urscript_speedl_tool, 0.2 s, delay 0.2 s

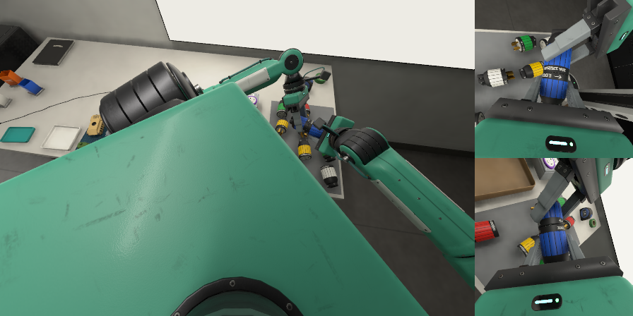R 274 514 336, -10 71 70, 34 -63 69, 49. L 228 521 360, 33 73 -61, -54 -38 -75, 49. Camera 694, 0 91 41, 100 0 0

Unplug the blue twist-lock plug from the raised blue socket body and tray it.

speedl(in_tool([-0.001, 0.001, 0.002, 0.00, 0.00, 0.00]), a=5) # right
rq_move(165) # right
speedl(in_tool([-0.002, -0.002, -0.003, -0.02, -0.01, -0.02]), a=5) # left
rq_move(165) # left
